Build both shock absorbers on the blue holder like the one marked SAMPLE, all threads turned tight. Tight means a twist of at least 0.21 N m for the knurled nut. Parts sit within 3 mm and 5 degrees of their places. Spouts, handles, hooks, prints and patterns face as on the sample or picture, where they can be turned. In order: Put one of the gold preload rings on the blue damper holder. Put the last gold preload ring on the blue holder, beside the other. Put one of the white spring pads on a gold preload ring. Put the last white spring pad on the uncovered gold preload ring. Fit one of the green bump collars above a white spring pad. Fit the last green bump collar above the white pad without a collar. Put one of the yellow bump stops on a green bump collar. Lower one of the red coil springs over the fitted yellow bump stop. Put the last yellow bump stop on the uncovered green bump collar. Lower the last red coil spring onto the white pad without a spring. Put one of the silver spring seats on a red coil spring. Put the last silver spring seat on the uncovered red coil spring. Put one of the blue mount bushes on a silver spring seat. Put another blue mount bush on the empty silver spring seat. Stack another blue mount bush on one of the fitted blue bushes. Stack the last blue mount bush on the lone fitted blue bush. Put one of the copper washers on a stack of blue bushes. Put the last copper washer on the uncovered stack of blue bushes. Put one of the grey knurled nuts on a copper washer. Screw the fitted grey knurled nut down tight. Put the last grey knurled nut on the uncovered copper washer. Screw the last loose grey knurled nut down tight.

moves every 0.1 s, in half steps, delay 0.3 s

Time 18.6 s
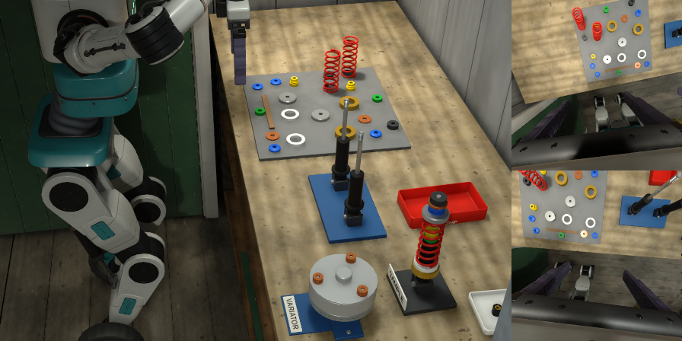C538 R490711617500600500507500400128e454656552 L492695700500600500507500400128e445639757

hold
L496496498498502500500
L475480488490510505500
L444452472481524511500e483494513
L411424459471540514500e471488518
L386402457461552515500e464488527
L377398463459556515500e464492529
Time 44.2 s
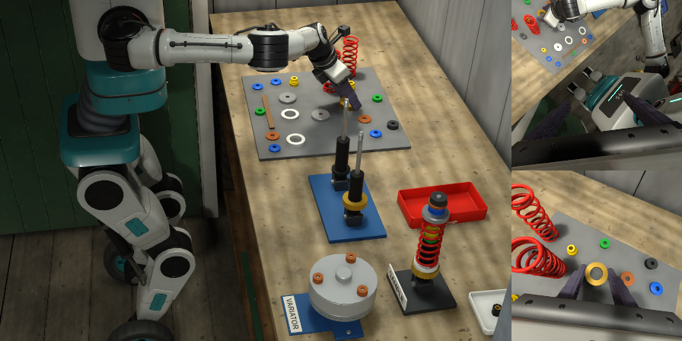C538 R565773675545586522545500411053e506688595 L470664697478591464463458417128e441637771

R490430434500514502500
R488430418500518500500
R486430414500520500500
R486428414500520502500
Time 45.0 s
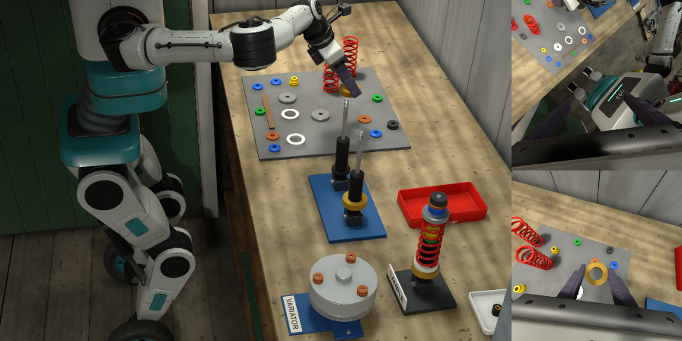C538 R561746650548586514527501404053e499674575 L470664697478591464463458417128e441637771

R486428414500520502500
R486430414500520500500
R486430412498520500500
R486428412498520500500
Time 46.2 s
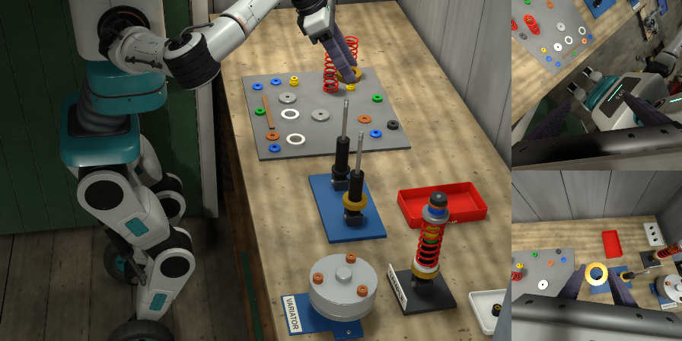C538 R552703594550587494487500401053e471665546 L470664697478591464463458417128e441637771

R498576490
R500586498
R500580500
R500562500
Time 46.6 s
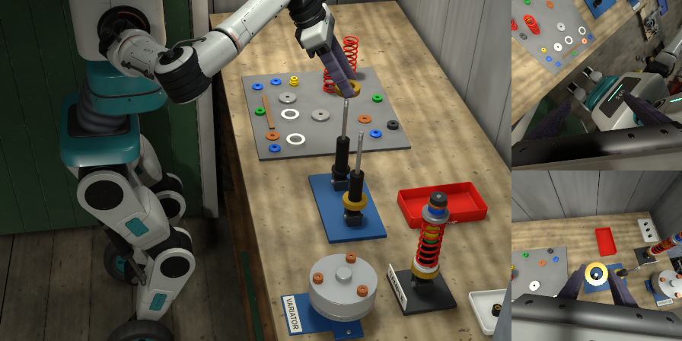C538 R551709587550587492484500401053e467670541 L470664697478591464463458417128e441637771

R500540502500500500500
R500524502
R500512500
hold
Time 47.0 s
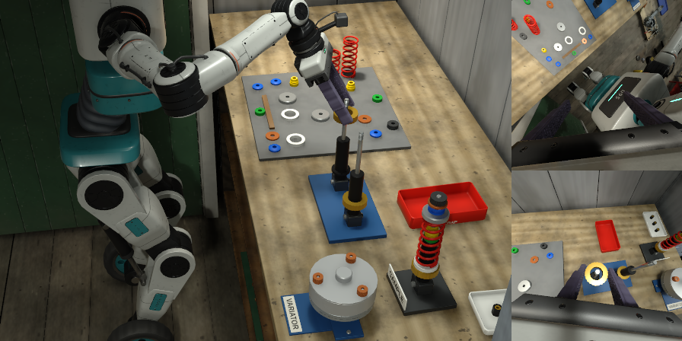C538 R551724587549587492484500401053e465676539 L470664697478591464463458417128e441637771

hold
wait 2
R500510500
R498522500
R498538500e496502498
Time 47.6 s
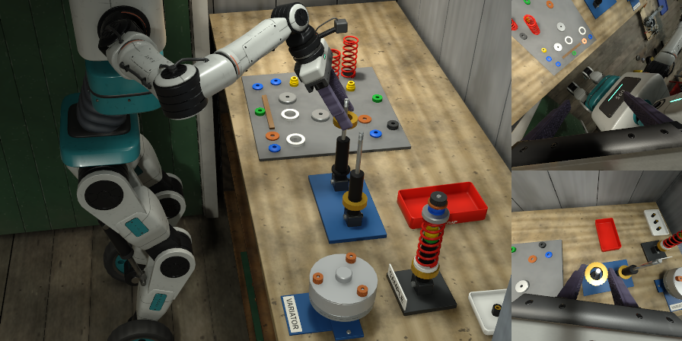C538 R551727587549587492484500401053e465677539 L470664697478591464463458417128e441637771

R500544500
R500538500
R498530500
R498524500
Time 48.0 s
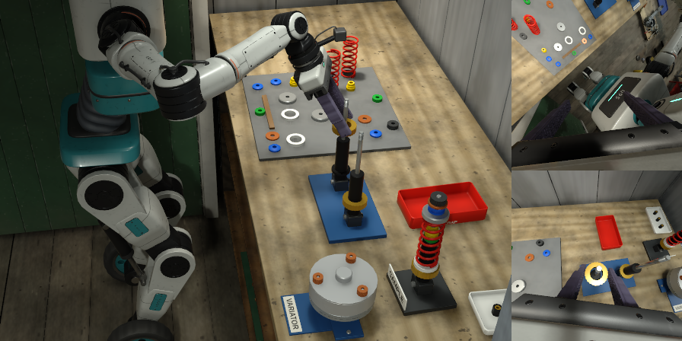C538 R550733587549587492484500401053e465678538 L470664697478591464463458417128e441637771

R500524500
R500538500
R500554500
R500560500
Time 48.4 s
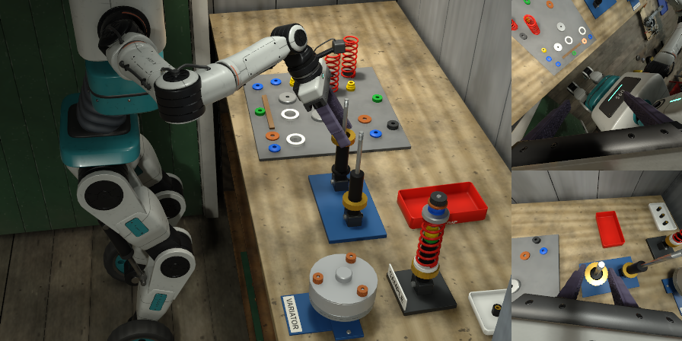C538 R550739587550587492484500401053e465680538 L470664697478591464463458417128e441637771

R500558500
R500550500
R500538500
R500526500
